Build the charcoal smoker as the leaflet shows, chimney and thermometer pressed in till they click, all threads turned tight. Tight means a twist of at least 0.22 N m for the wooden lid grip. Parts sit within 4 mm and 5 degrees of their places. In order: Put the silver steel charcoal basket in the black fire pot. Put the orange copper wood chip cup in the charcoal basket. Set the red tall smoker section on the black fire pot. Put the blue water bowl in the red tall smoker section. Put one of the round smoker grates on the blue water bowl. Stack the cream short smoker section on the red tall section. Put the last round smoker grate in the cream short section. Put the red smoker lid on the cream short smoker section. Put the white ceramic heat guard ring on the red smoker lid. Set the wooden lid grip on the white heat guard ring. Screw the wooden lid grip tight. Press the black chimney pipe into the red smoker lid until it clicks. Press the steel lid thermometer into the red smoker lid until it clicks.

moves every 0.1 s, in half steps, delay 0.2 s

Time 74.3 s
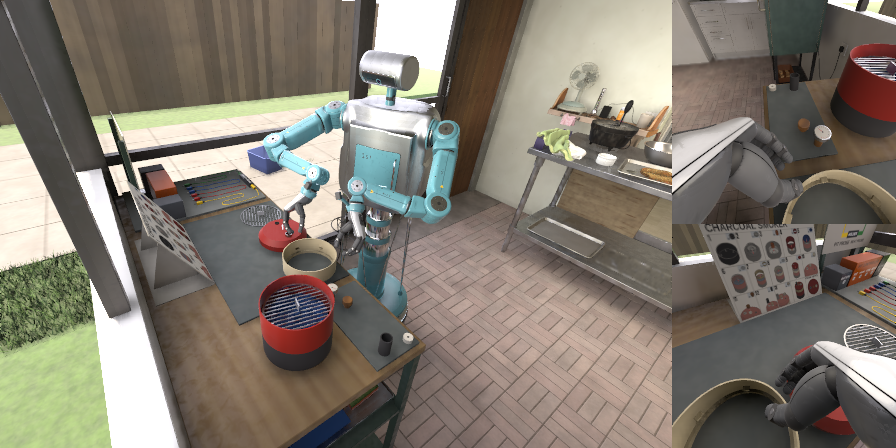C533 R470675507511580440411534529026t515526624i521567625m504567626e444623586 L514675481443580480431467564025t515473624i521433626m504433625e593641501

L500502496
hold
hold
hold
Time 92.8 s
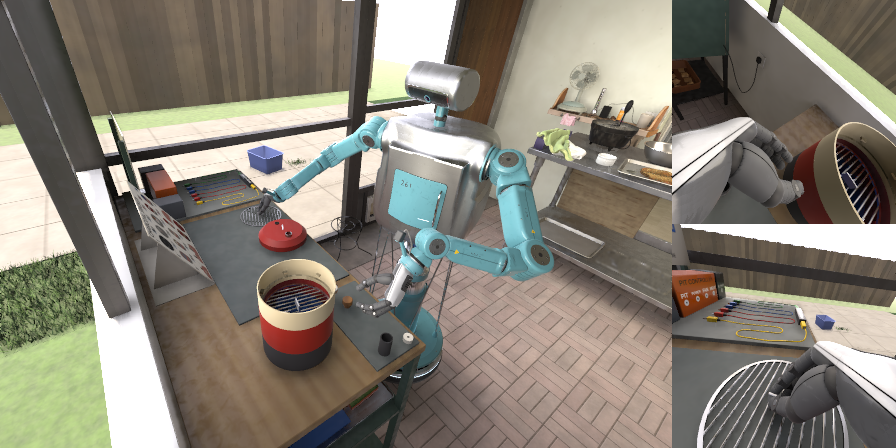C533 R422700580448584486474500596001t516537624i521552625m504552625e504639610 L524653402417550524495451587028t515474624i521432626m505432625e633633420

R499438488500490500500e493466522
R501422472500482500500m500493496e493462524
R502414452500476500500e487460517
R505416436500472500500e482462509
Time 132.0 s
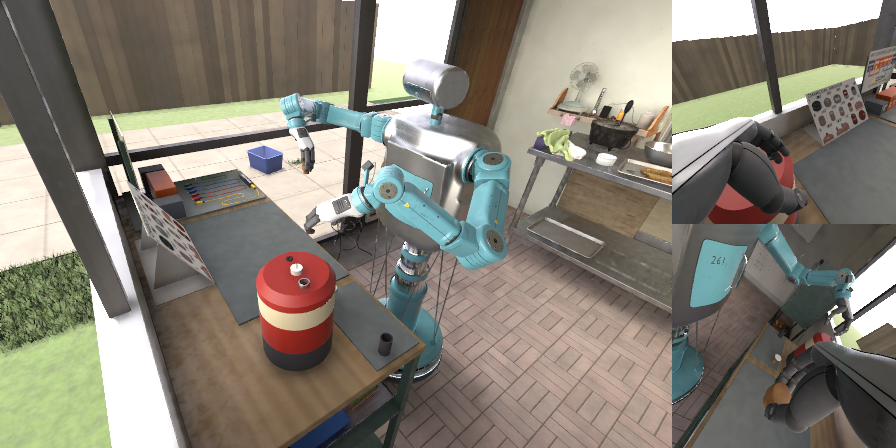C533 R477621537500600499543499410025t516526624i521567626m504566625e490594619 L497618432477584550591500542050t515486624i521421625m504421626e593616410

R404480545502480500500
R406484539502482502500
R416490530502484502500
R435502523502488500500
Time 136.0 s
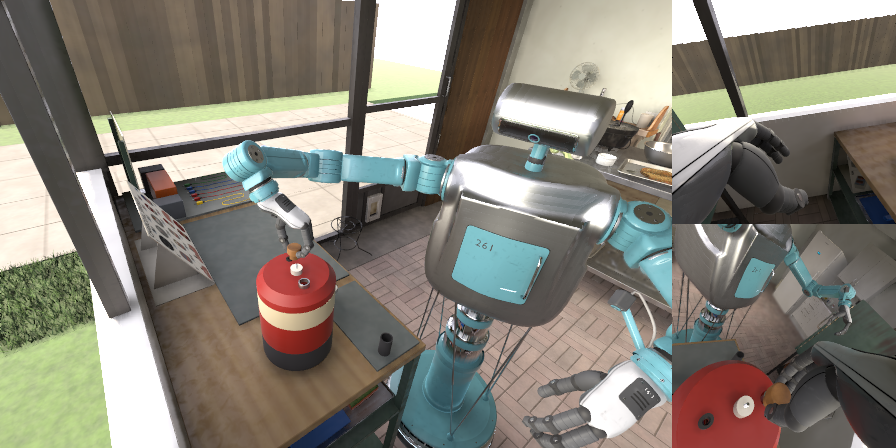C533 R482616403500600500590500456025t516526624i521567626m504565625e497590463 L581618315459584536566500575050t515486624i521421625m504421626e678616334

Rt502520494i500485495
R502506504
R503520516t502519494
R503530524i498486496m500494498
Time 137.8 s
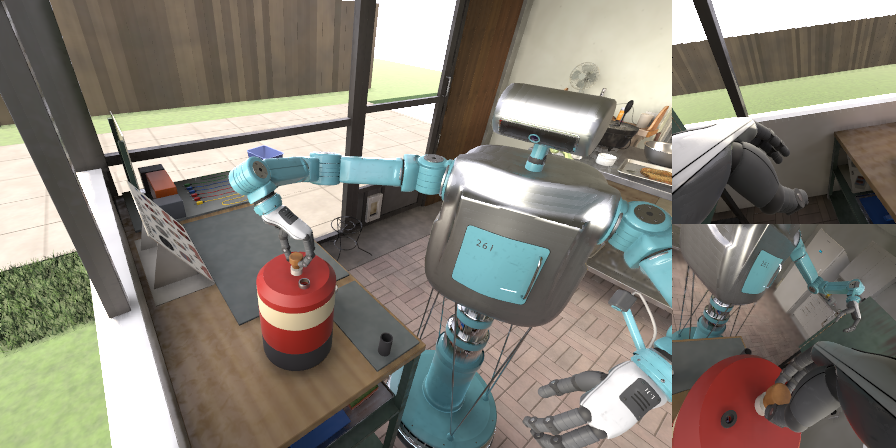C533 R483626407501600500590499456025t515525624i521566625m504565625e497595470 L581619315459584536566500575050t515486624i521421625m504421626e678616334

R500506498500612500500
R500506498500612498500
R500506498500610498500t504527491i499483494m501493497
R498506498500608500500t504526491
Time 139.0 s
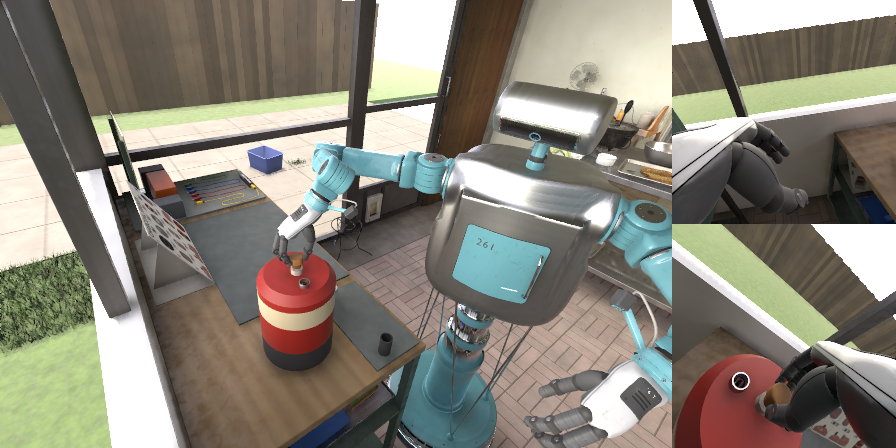C533 R482627406501600499406501466025t515526624i521566625m503565624e500594489 L581618315459584536566500575050t515486624i521421625m504421626e678616334

R500506500
hold
Rt503519495i499488497m501495499
R500504502500496498500t501505499i500496499m500499500
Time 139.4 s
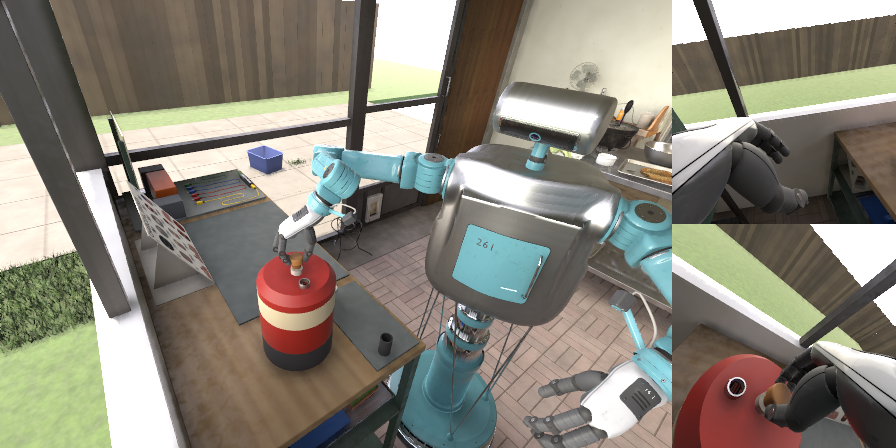C533 R482627406500600500403500476025t515525624i521566625m503565624e499595484 L581618315459584536566500575050t515486624i521421625m504421626e678616334

R502502502500484498500t500499500i500501500m500501500
R502502502500450500500t500499500i500501500m500501500
R502502502500418500500t499498500i500501500m500502500
R502498502498404500500t499498500i500501500m500502500
R500498502498402500500t500494500i500505500m500506500
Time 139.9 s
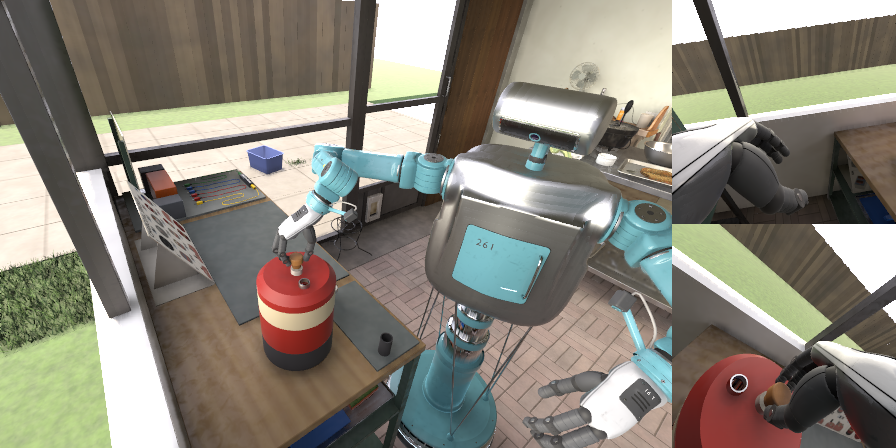C533 R482627406501600500408501460029t516524624i521568626m503567625e500595488 L581619315459584536566500575050t515486624i521421625m504421626e678616334

R500498500498402500500t500496500i500505500m501507500
R498498500498400500500t500498500i500505499m501504500
R498498500498400500500i500501500
R498500500498402500500
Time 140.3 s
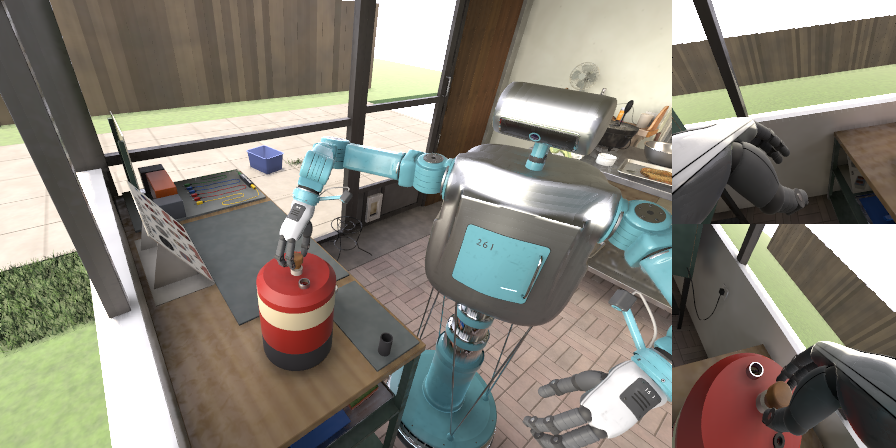C533 R483627407501600501455501411039t515519624i521573626m504573625e503594498 L581618315459584536566500575050t515486624i521421625m504421626e678616334

R498500500498402500500t500501500
R500500500498402500500e477502433 Le500500498
R500500500500400500500
R498498498500400502500
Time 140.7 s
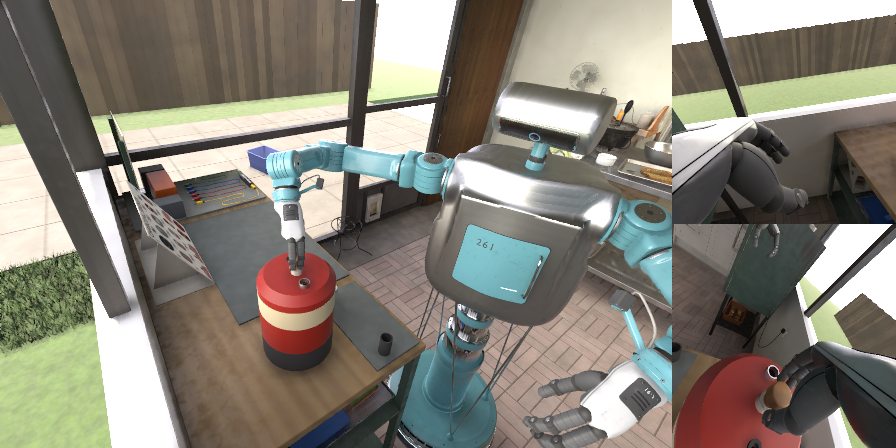C533 R482627407501600500525500403040t515519624i521574626m504574625e501595492 L581618315459584536566500575050t515486624i521421625m504421626e678616334

R500500498500402500500
R500500500500410500500
R500500500500444502500
hold
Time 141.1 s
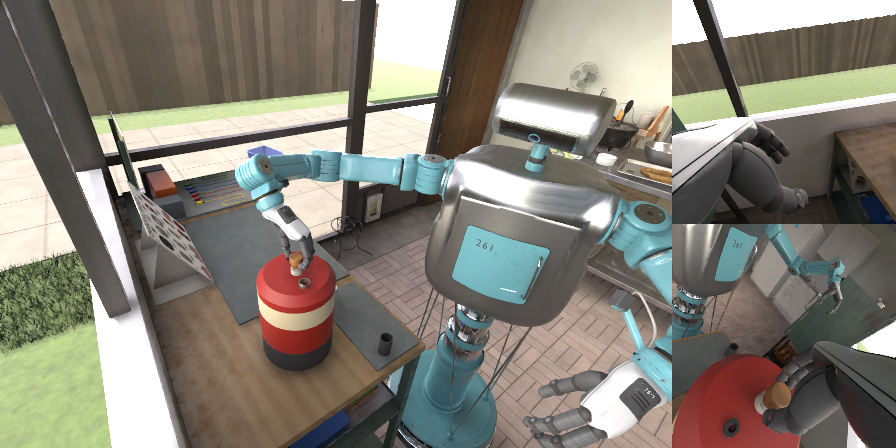C533 R482627407501600499583499444039t515520624i521574626m504574625e497595474 L581618315459584536566500575050t515486624i521421625m504421626e678616334

hold
hold
R500502500502500500500
hold
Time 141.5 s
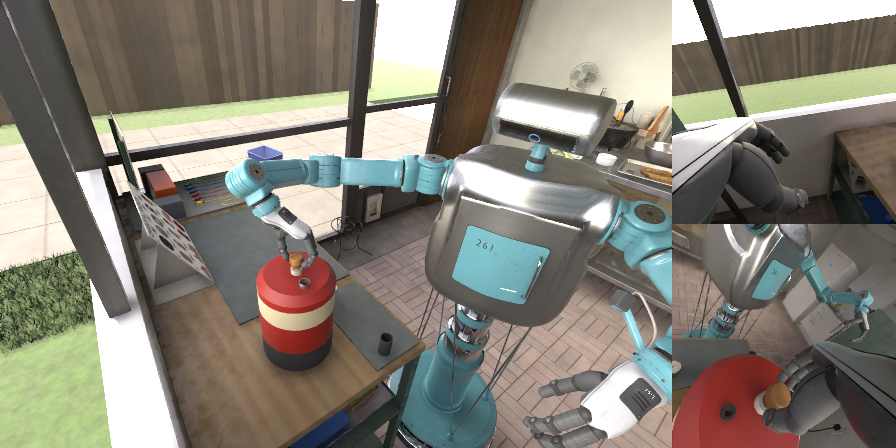C533 R482626407501600499594499466039t515520624i521574626m504574625e497595467 L581618315459584536566500575050t515486624i521421625m504421626e678616334

Rt500504500i500496500m500497500
R500500500500504500500t500505500i500494500m500491500
R500502500500508500500t500505500i500494500m500493500
R500502500500510500500t500505500i500494500m500495500
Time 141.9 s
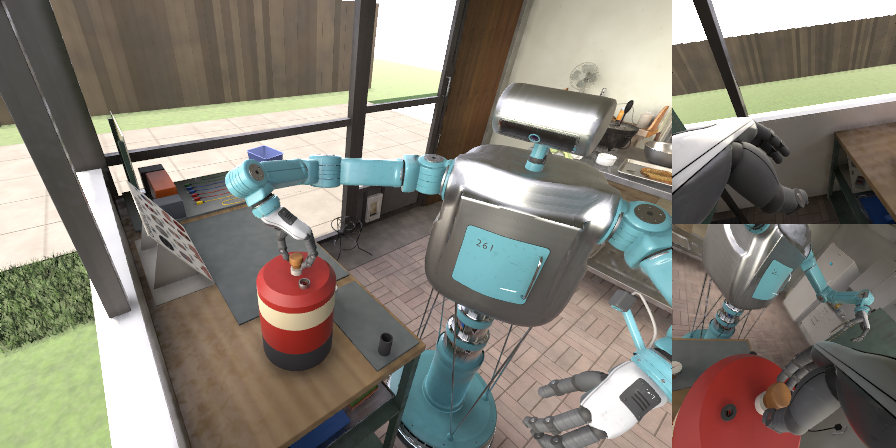C533 R482627407501600500594499466038t515521624i521573626m504573625e497595466 L581618315459584536566500575050t515486624i521421625m504421626e678616334

R500502500500512500500t500501500i500498500m500501500
R498502500500512500500t501516495i499489496m500495498
R498504500500520500500t503531489i499480493m500490496
R500504500500554500500t505537484i499474490m500487495e503496560
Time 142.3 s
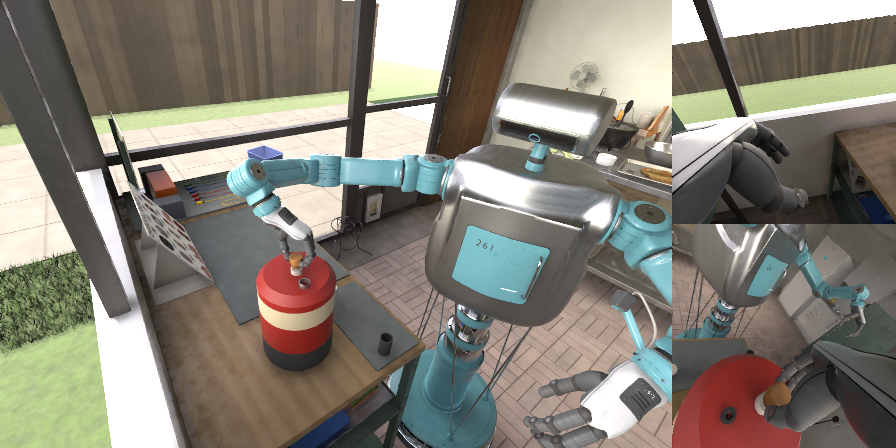C533 R482627407501600500591499459029t515524625i521568626m504567625e497596468 L581618315459584536566500575050t515486624i521421625m504421626e678616334

R500504500500590500500
R500504500500608500500t505537484i498474490m501487495
R500504500500612500500
R500504500500610500500t506534486i498475491m501488496
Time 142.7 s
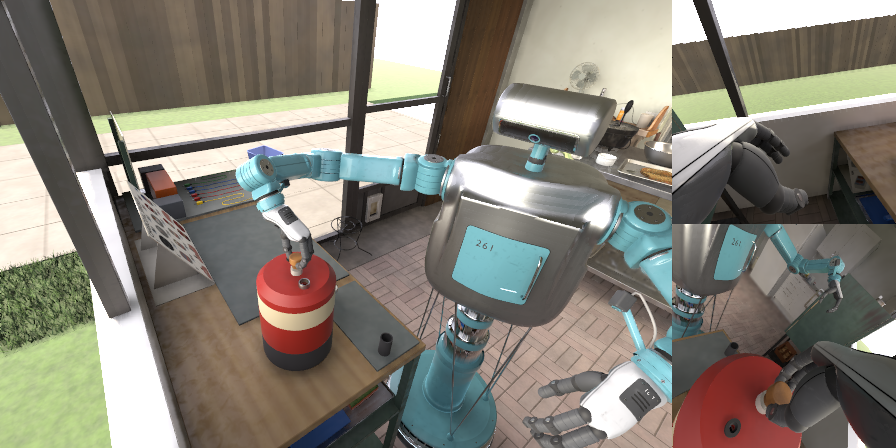C533 R482627407500600500570500429024t514527624i523567625m503566625e498595480 L581619315459584536566500575050t515486624i521421625m504421626e678616334

R500504500500608498500t505530489i499478493m501490497
R500506500500608498500t505528490i498480493m501491497
R502506500500608500500t505524492i497483494m501492497
R502506500500608500500t505522493i498484495m501493497
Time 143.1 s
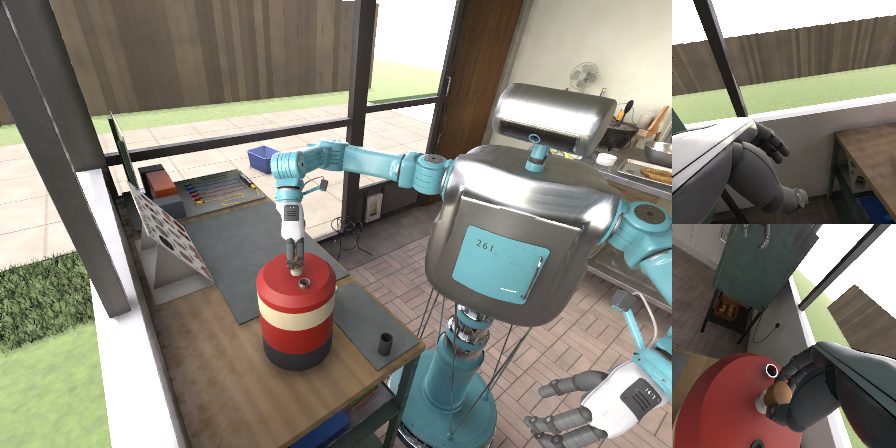C533 R482627407500600500498500400024t514527624i523567625m504566625e503595496 L581618315459584536566500575050t515486624i521421625m504421626e678616334

R500506500500610500500t504521494i498485496
R500506500502612500500m500493498
R500504498502608500500t504524492i498482494m500492497e474500421
R500504498500574500500t504526491i499481493
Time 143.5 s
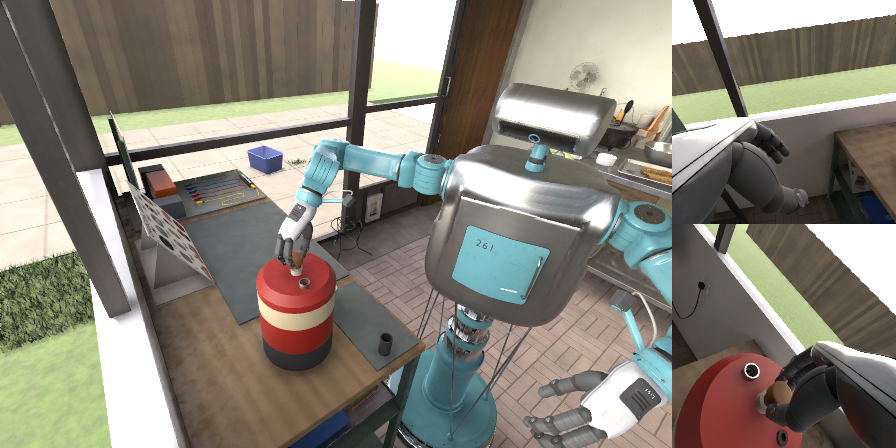C533 R482627407501600499428500430025t514527624i522567625m504566625e502595496 L581618315459584536566500575050t515486624i521421625m504421626e678616334

R500504500t505528490i499480493m501491497
R500504502502506500500t506530489i499479493m501490497
Rt506531488i498478492
hold
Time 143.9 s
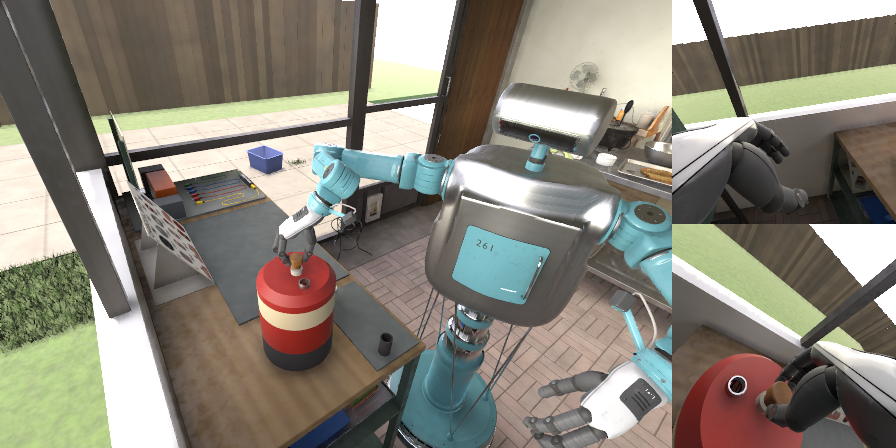C533 R482627406500600499403500475025t514527624i522567625m503566624e499595485 L581619315459584536566500575050t515486624i521421625m504421626e678616334

Rt503518495i499488496m501495498
R500502500502494500500t500502500i501499500m500499500
R500500500502474498500t500499500i501501500m500501500
R500500500500440498500t499499500i500501500m500502500
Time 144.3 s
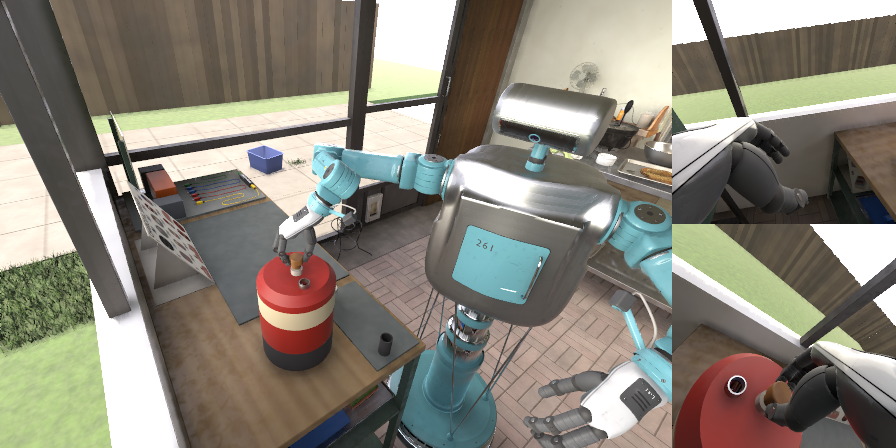C533 R482627407500600499403500476025t515526624i521567625m503565625e499595485 L581618315459584536566500575050t515486624i521421625m504421626e678616334

R500500500500414500500t499499500i500501500m500502500
R500500502498402500500t499498500i500502500m500502500
R500498502498400500500t500494500i500505500m500506500
R500498502498402500500t500495500i499505500m501505500
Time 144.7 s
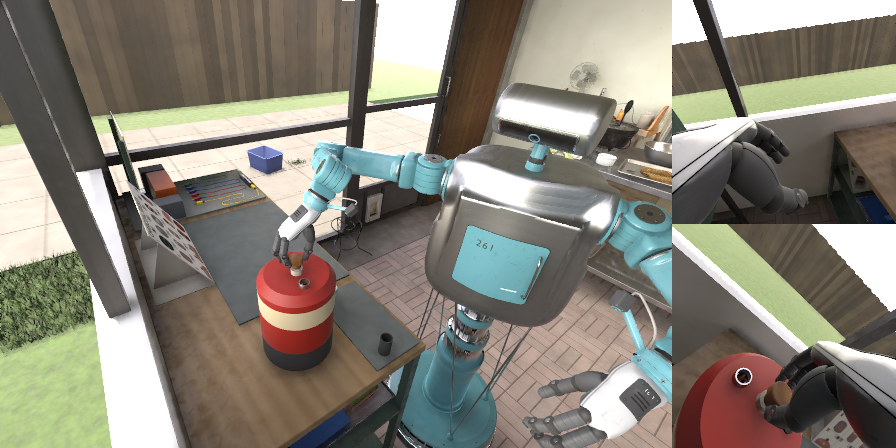C533 R482627407501600500414501449030t515524624i522569625m503568625e501594493 L581619315459584536566500575050t515486624i521421625m504421626e678616334

R498498500498402500500t500498500i499503500
R498500500498402500500i499500500
R498500500498400500500i500499500
R498500500498400500500
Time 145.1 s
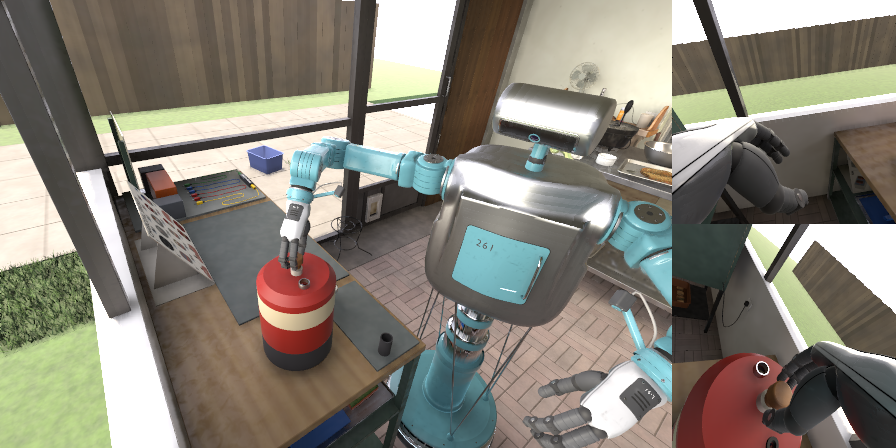C533 R483627407501600501477501403040t515519624i521575626m504574625e503594498 L581618315459584536566500575050t515486624i521421625m504421626e678616334

R500500498498402500500e478504429
R500500498500402500500
R498500500500400502500
R500500500500400502500e489496399
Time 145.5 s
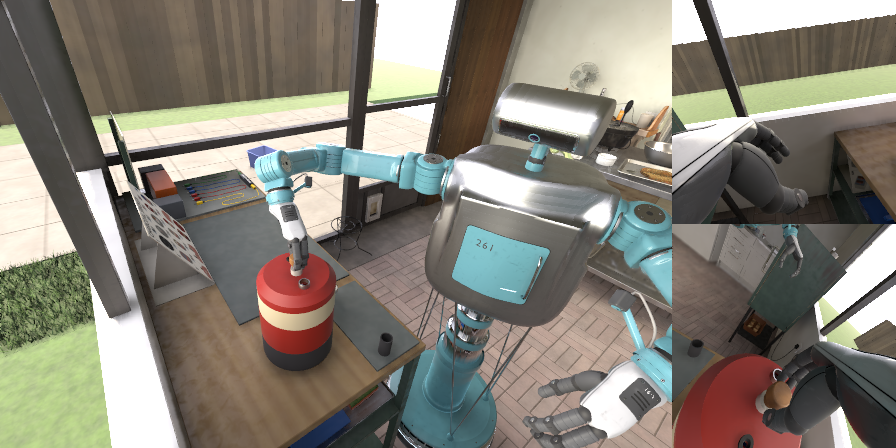C533 R482627407501600500547499412039t515520624i521574626m504574625e500596488 L581619315459584536566500575050t515486624i521421625m504421626e678616334

R500500500500420500500
R500500500502458500500
R500502500502486502500
hold
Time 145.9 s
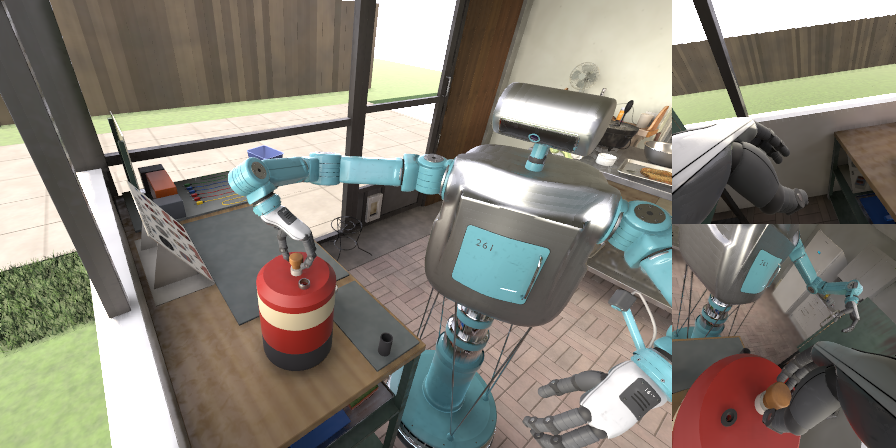C533 R482627407502600499592498460039t515520624i521574626m504574625e497595468 L581618315459584536566500575050t515486624i521421625m504421626e678616334

hold
R500500500502506500500t500503500i500497500m500498500
R500500500500510500500t500505500i500494500m500492500
R500500502500510500500t500505500m500495500
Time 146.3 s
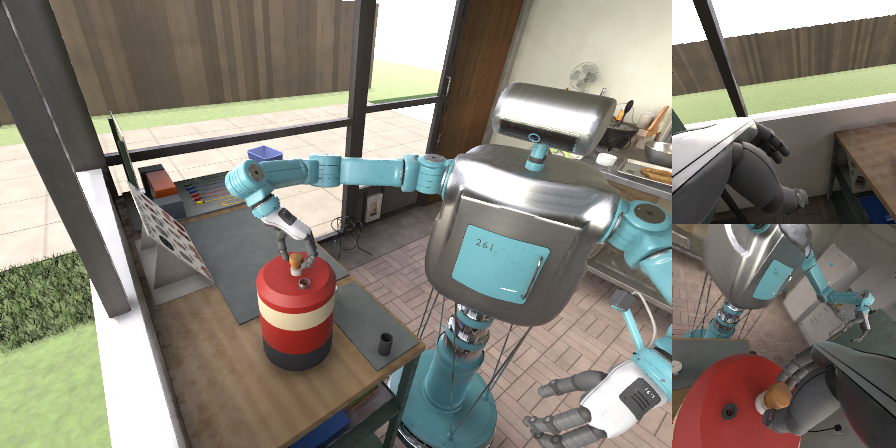C533 R482627407501600499594499466039t515520624i521574626m504574625e497595466 L581618315459584536566500575050t515486624i521421625m504421626e678616334

R500500502500510500500t500505500i500494500m500495500
R500502500500510500500t500505500i500499500m500499500
R500504500500516500500t501507498i500494498m500497499
R500504500500550500500t503522493i499485495m500493497
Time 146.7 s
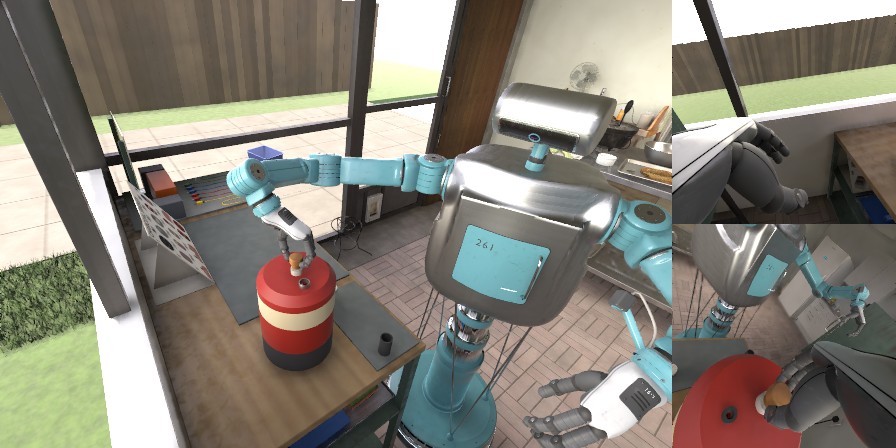C533 R482627407501600500591499460029t515525625i521569626m504568625e497595468 L581618315459584536566500575050t515486624i521421625m504421626e678616334

R500504502502588500500t505534486i499477491m500488495
R500504502500608500500t505537484i499475491m500488496
R500502502500612500500t505537484i498474490m501487495
R500502500500610500500
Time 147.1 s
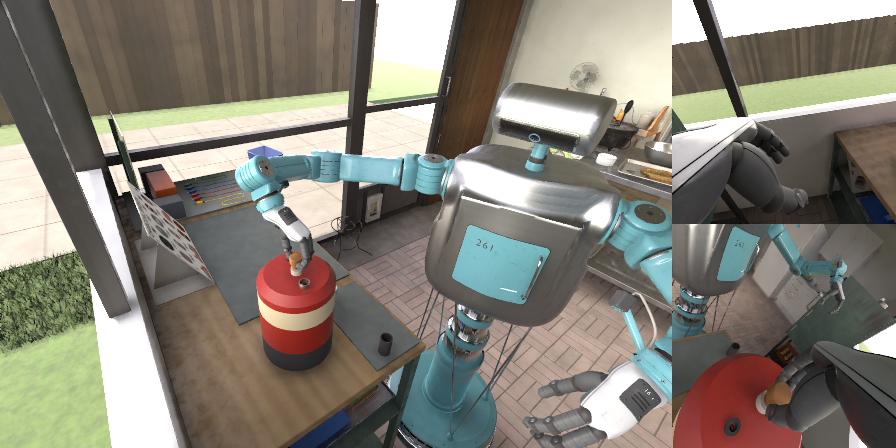C533 R482627407500600500572500430025t514527624i522567625m504567625e498596479 L581619315459584536566500575050t515486624i521421625m504421626e678616334

R500504500500608500500t506535486i497475491m501488496
R500504500500608500500t506533487i500477492m501489496
R500504500500608500500t505529489i500479493m501491497
R500504500500608500500t505527490i500480494
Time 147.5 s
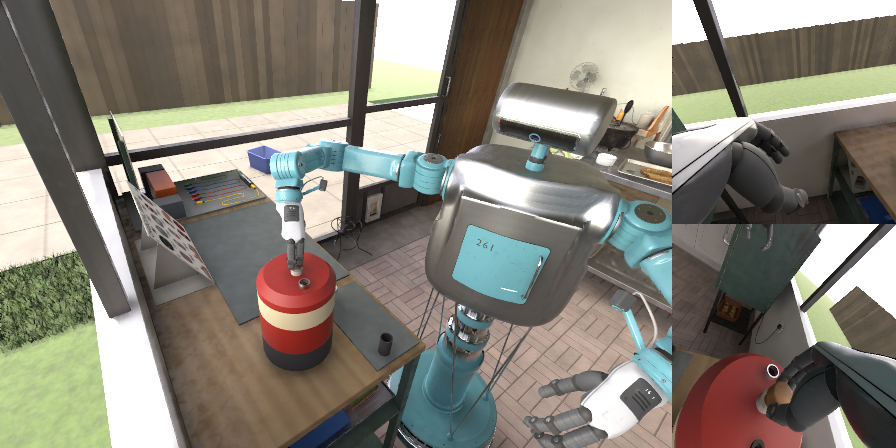C533 R482627407500600501510501401024t514527624i520567625m504566625e503595496 L581618315459584536566500575050t515486624i521421625m504421626e678616334

R500504500500610500500t504526491i498481494m501492497
R500504500500612500500t504525491i498482494e477502443
R500504500500610500500t504524492
R500502500502576500500t504523492
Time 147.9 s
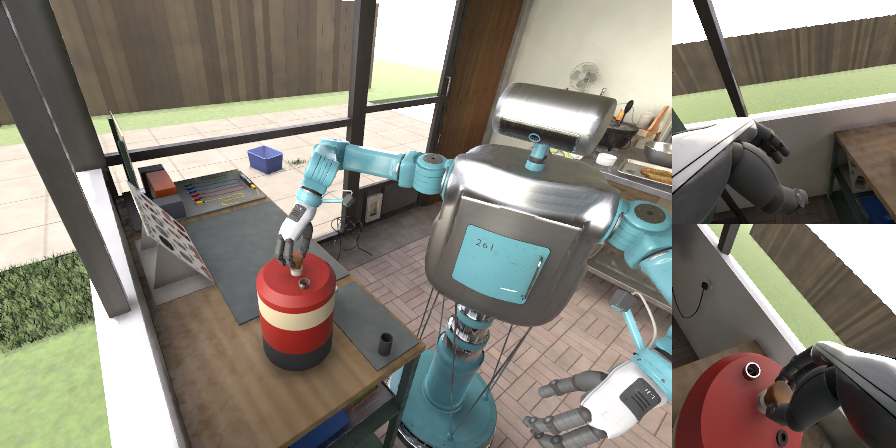C533 R483627407501600500430501429025t514527624i522568625m504566625e502595496 L581619315459584536566500575050t515486624i521421625m504421626e678616334

R500502500502534500500t504524492
Rt504525491
Rt504527490i499480493
Rt504528490m501491497
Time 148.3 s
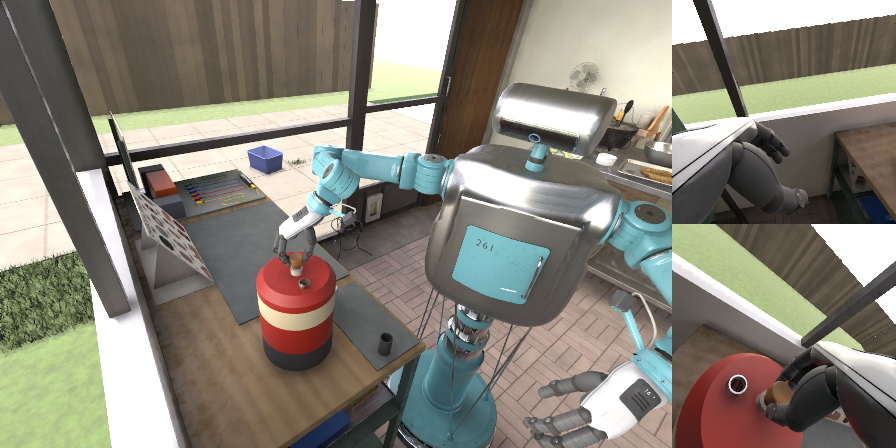C533 R482627407501600499403500476025t515527624i521568625m504566625e499595485 L581619315459584536566500575050t515486624i521421625m504421626e678616334

Rt502517495i499487496m501495498
R500500500500494500500t500503500i500498500m500499500
R500498500500478500500t500499500i500501500m500501500
R500498500500444500500t500499500i500502500m500502500
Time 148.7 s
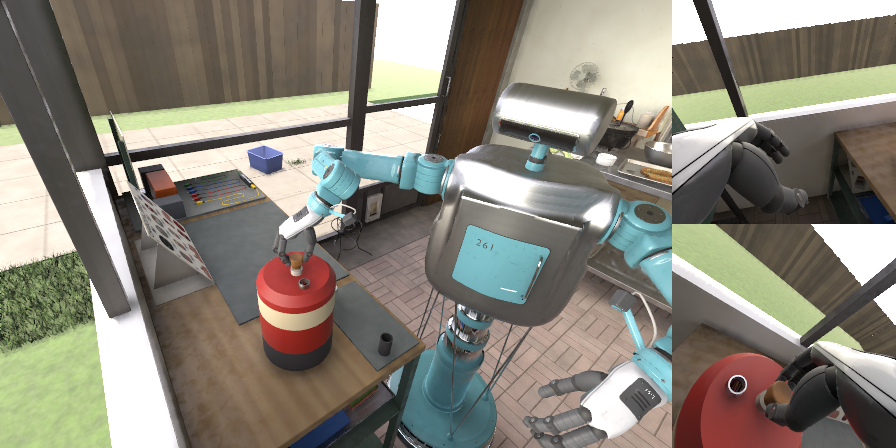C533 R482627407501600499403500476026t515527624i521568625m504566625e499595484 L581618315459584536566500575050t515486624i521421625m504421626e678616334

R500498502500414500500t500499500i500502500m500502500
R500500502500402500500t500498500i500502500m500502500
R500498502498402500500t500494500i500505500m500506500
R500498500498402500500t500495500i500505500
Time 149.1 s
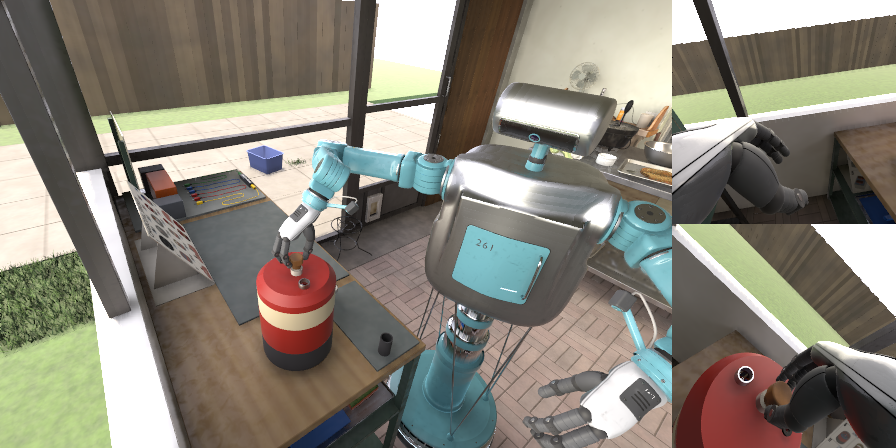C533 R483627407501600500423501436031t515524624i521571626m504569625e501595493 L581618315459584536566500575050t515486624i521421625m504421626e678616334

R498498500498402500500t500497500i500502500m500503500
R498500500498402500500i500499500
R498500500498400500500
R498500500498400500500
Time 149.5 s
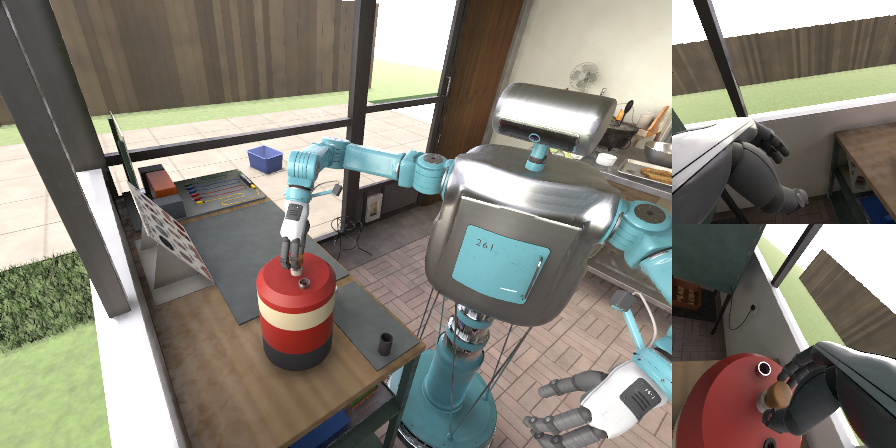C533 R483627407501600500484500401040t515520624i521575626m504574625e503594499 L581618315459584536566500575050t515486624i521421625m504421626e678616334

R498500500500402500500e478502431
R500500500500402500500
R500498498500400502500m501500500
R500502498500400502500
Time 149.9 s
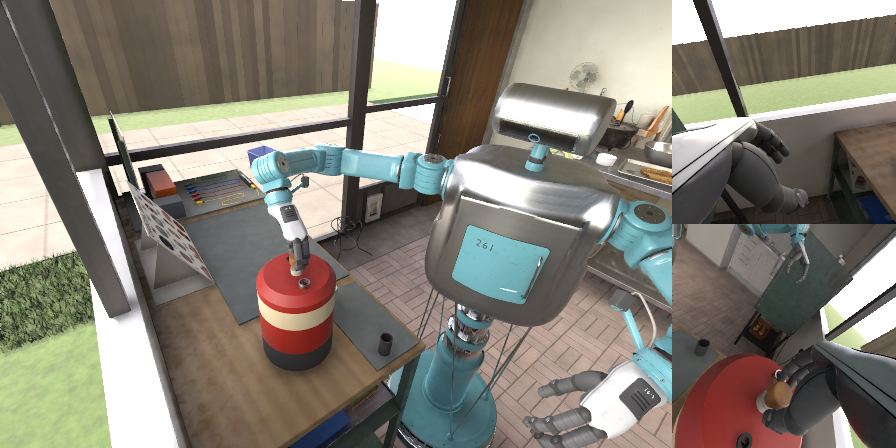C533 R482627407501600500553499415040t515519624i521574625m504574625e500595488 L581619315459584536566500575050t515486624i521421625m504421626e678616334

R500500500500416500500
R500500500502454500500
R500500500502484502500
hold
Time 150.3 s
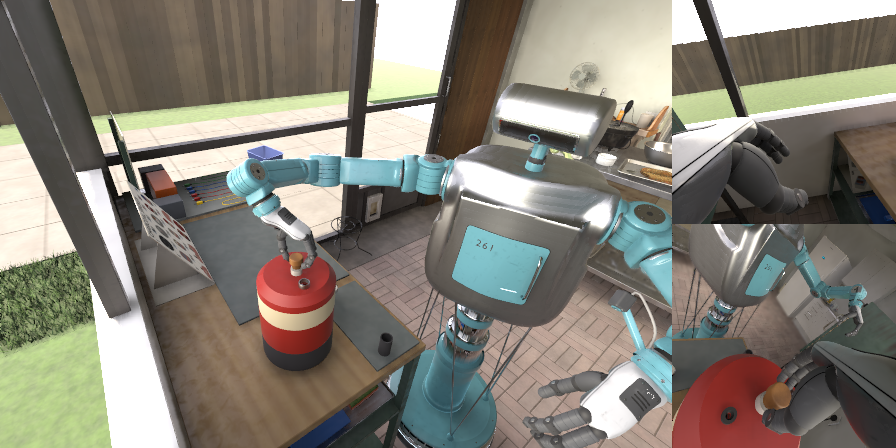C533 R482627407502600499593498463040t515519624i521574625m504574625e497596469 L581619315459584536566500575050t515486624i521421625m504421626e678616334

hold
R500502500502506500500t500502500i500498500m500499500
R500502500500510500500t500507500i500495500m500493500
R500500502500510500500t500507500i500495500m500490500
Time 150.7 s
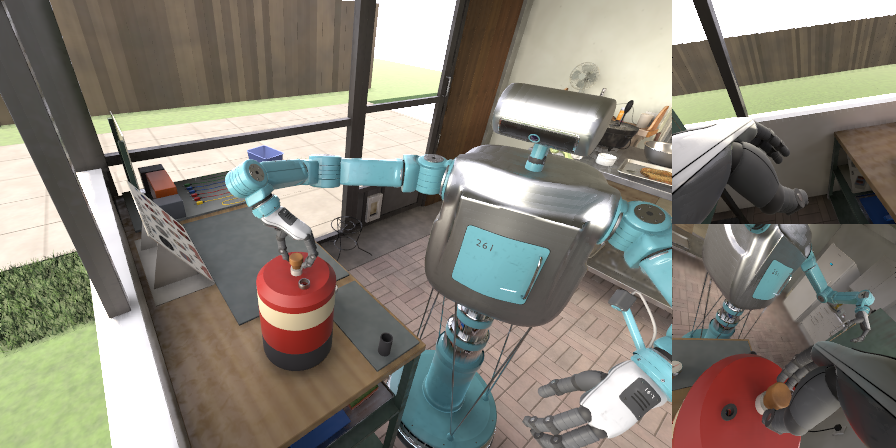C533 R482627407501600500594499466039t515519624i521574625m504574625e497595466 L581618315459584536566500575050t515486624i521421625m504421626e678616334

R500500502500510500500i500495500m500495500
R500502500500510500500t500499500i500494500m499500500
R498504500500516500500t501507498i500495499m500497499e501494520
R498504500500552500500t502522494i499487496m500492497
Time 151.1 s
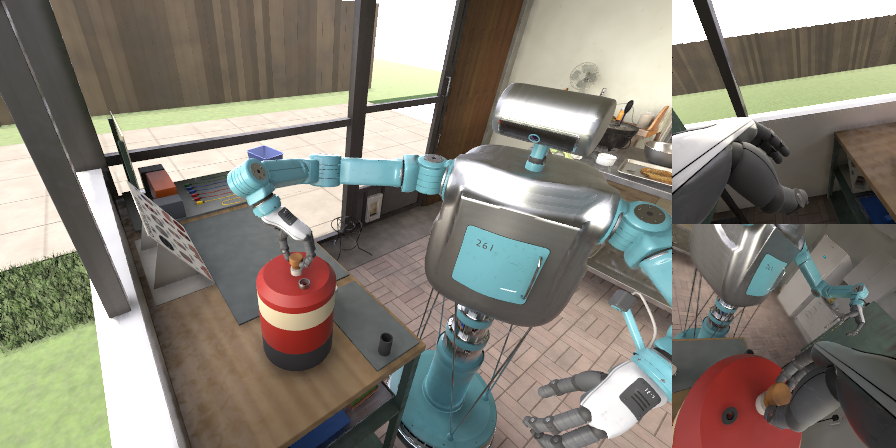C533 R482627407501600500591499459029t515524625i521569626m504568626e497596468 L581619315459584536566500575050t515486624i521421625m504421626e678616334

R498504500500590500500t504534487i499480492m501488496
R500504502500608500500t505538484i498476490m500487495
R500504502500610500500t505538484i498475491m500486495
R500504500500610500500i499475491
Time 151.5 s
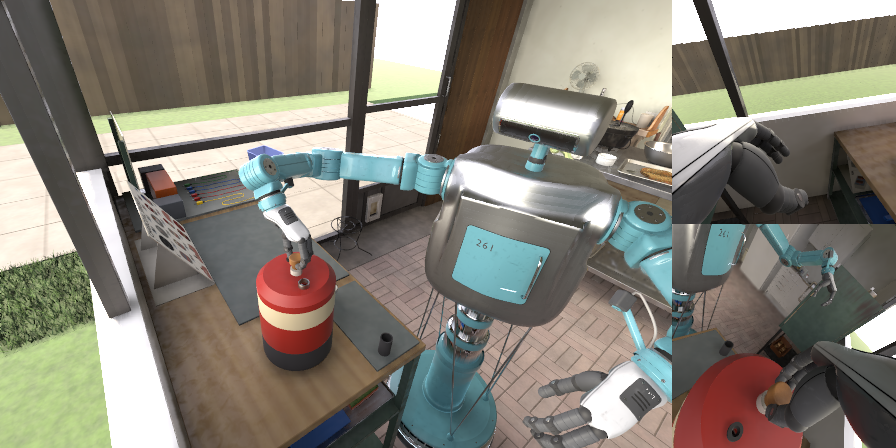C533 R482627407500600500564500423025t515527624i522567625m504567625e498595479 L581618315459584536566500575050t515486624i521421625m504421626e678616334

R498504500500608498500t505536485
R500504502500608498500t504533487i499478492m502488496
R500504502500608500500t504529489i497481493m502489496
R500504500500608500500t505525492i496484495m501490497
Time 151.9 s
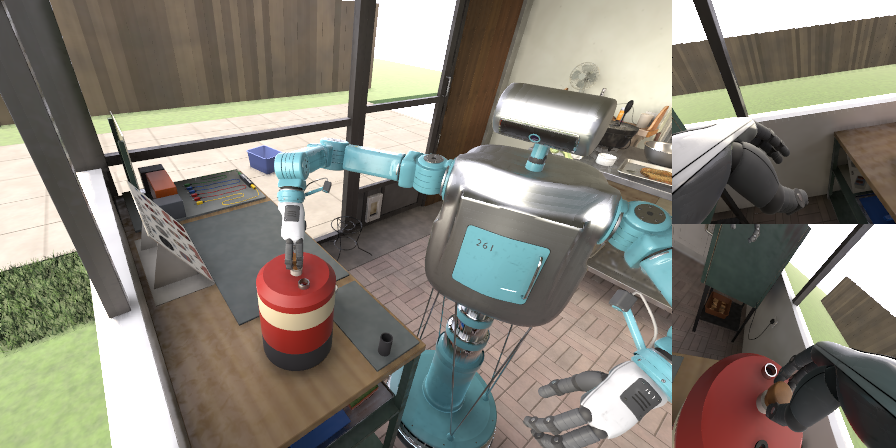C533 R482627407501600500500500400024t514527624i524566625m503566625e503595496 L581618315459584536566500575050t515486624i521421625m504421626e678616334

R500504500500610500500t505523493i496485495m500491497
R500504500502612500500t505522493i497486495
R500504500502610500500t504521493m501492497e474500421
R500504500500578500500t503522493i499484495
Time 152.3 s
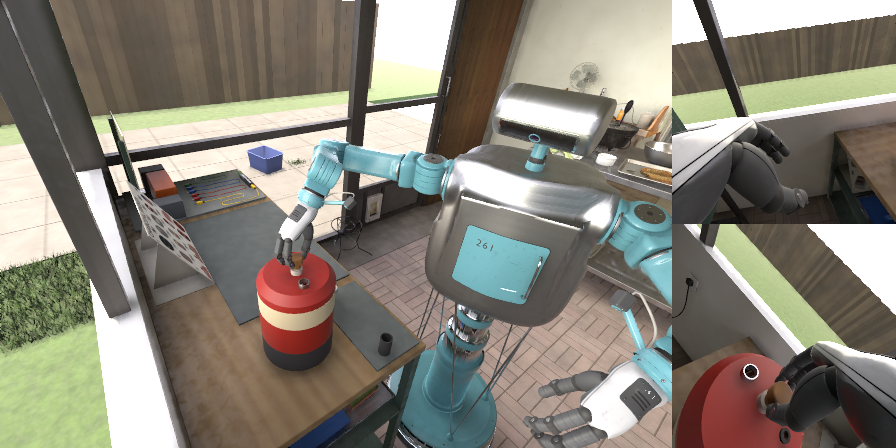C533 R483627407501600499423500436025t515527624i522567625m503567625e502595496 L581618315459584536566500575050t515486624i521421625m504421626e678616334

R500502500502534502500t503527491i499481494m502490497
R500502502502508500500t504531488i498478493m501489496
hold
hold
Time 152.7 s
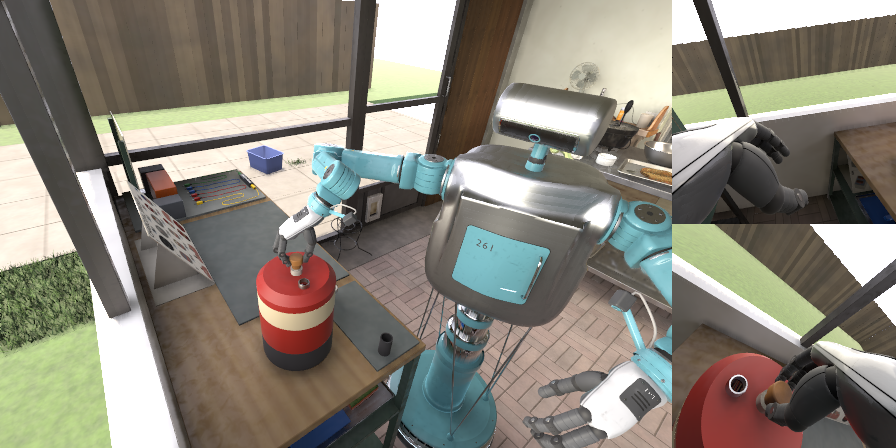C533 R483627407500600499403500476025t515527624i522567625m504566625e499595485 L581618315459584536566500575050t515486624i521421625m504421626e678616334

R500502502502496500500t502519494i499487496m501493497
R500500502500486500500t500503500i501498500m501499500
R500498502500454498500t500499500i501501500m501501500
R500498500500422498500t499499500i500501500m500502500
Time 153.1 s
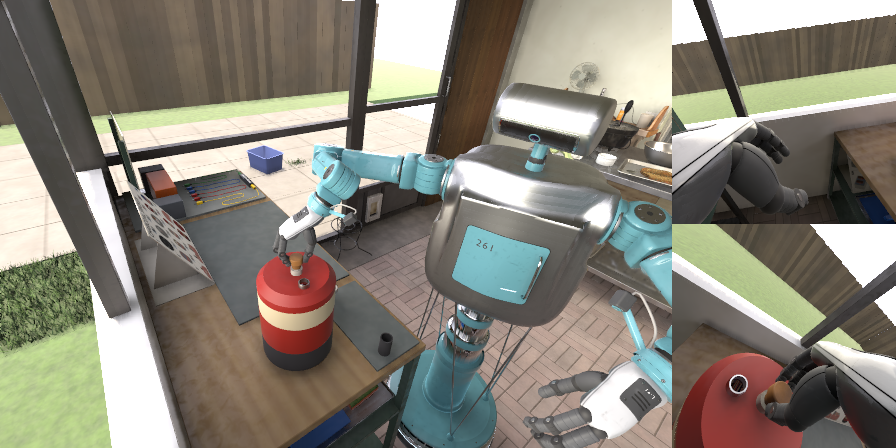C533 R482627407500600500404500473025t516527624i521568625m503566625e499595485 L581619315459584536566500575050t515486624i521421625m504421626e678616334

R500500502500406500500t499499500i500501500m500502500
R500500500498402500500t499498500i500502500m500502500
R500498500498400500500t500494500i500505500m500506500
R498498500498400500500t500495500i499505499m501505500
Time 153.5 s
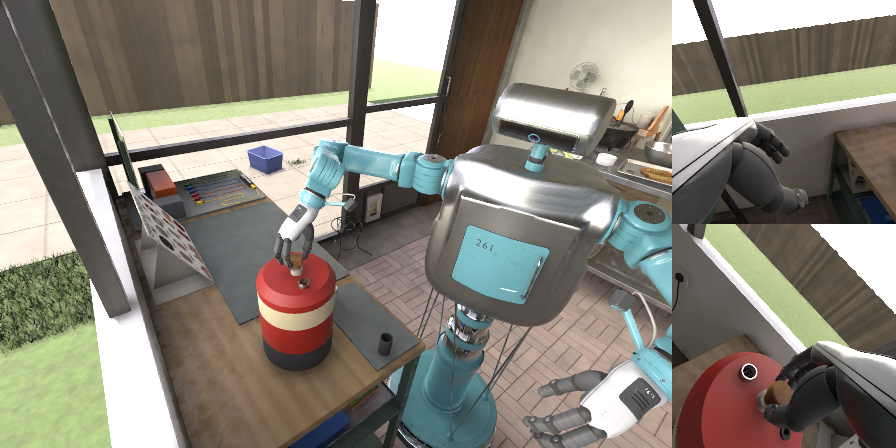C533 R483627407501600501432501427030t516525624i522571626m503569625e502594495 L581618315459584536566500575050t515486624i521421625m504421626e678616334

R498498500498402500500i499502500m501503500
R498500500498402500500i499499500
R498500500498402500500
R500500500498402500500e477504435
